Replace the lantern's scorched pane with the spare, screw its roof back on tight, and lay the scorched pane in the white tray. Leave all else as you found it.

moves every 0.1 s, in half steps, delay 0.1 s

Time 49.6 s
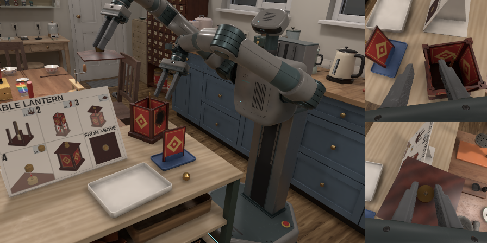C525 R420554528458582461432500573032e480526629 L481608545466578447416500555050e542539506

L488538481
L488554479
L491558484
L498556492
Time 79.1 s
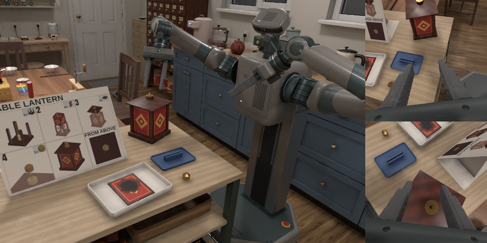C525 R473598538490585449401494510056e472545655 L549583496440569540556500583050e654569425

R553536408515452510500
R551538408515452510500
R549540409515452510500e489496368
R547542411515452510500
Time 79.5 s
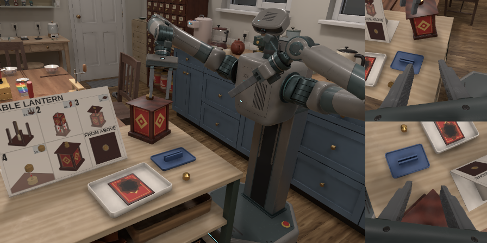C525 R482605521498590456403489480056e469543635 L549583496440569540556500583050e654569425

R548544413515452510500
R547546416516452512500
R547550416516452512500
R545552416515452510500
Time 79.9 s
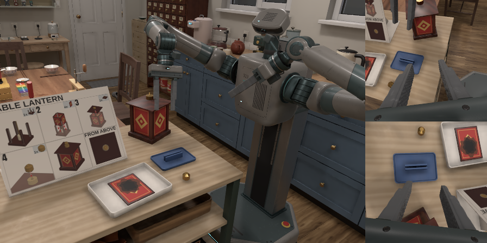C525 R488612509503593464410486458056e469545614 L549583496440569540556500583050e654569425

R545554418515452510500
R543556419515452510500e522528367
R542558421516452512500
R540558422516452512500
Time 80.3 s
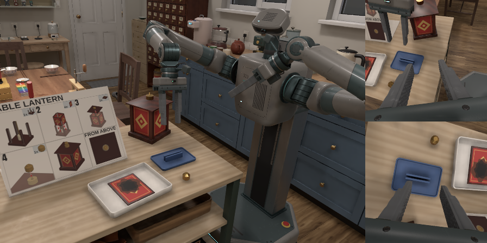C525 R495620496506596474425487435056e472549594 L549583495440569540556500583050e654569425

R541560424516452512500
R541562424515452510500
R539562424515452510500
R539564424515452510500
